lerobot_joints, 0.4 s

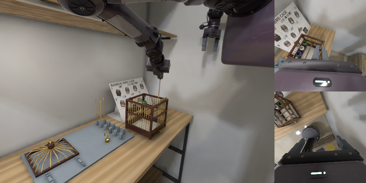R joints -17 139 23 111 -68 42 138, 439 -313 528, 0 0 -100, 0 -100 0, 110. L joints 81 63 -100 128 -27 -18 86, 464 54 369, 46 -59 -66, -79 -61 -1, 7. Torso joints 944. Base. Camera -112 544 487, 83 -50 -27, -51 -86 4
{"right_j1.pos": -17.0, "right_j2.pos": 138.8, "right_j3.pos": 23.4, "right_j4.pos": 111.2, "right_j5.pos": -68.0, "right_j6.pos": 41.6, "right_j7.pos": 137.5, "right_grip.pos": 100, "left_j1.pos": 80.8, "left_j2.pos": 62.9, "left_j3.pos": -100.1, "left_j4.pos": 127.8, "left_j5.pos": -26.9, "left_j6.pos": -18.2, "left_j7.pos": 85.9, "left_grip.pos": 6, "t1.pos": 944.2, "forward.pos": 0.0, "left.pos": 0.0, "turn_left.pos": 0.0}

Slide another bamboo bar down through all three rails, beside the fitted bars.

{"right_j1.pos": -17.0, "right_j2.pos": 138.8, "right_j3.pos": 23.4, "right_j4.pos": 111.2, "right_j5.pos": -68.0, "right_j6.pos": 41.6, "right_j7.pos": 137.5, "right_grip.pos": 100, "left_j1.pos": 75.4, "left_j2.pos": 62.1, "left_j3.pos": -102.3, "left_j4.pos": 125.1, "left_j5.pos": -20.0, "left_j6.pos": -19.3, "left_j7.pos": 79.1, "left_grip.pos": 4, "t1.pos": 944.2, "forward.pos": 0.0, "left.pos": 0.1, "turn_left.pos": 0.0}
